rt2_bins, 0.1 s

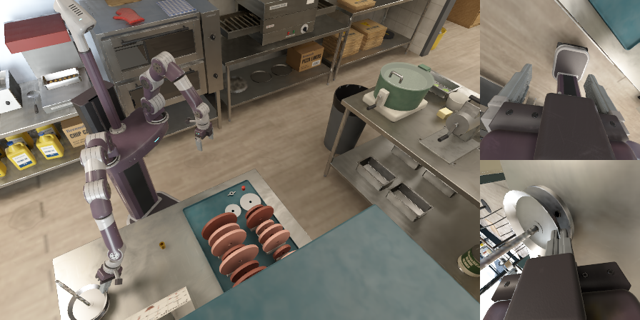R 383 -627 50, -12 -58 -80, 17 79 -59, 4. L 397 186 288, 0 0 -100, 0 -100 0, 94. Base. Camera 1131 -683 1398, -34 57 -75, 86 51 0

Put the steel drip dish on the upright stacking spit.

0 128 128 128 128 128 128 255 128 128 128 128 128 128 0 128 128 128
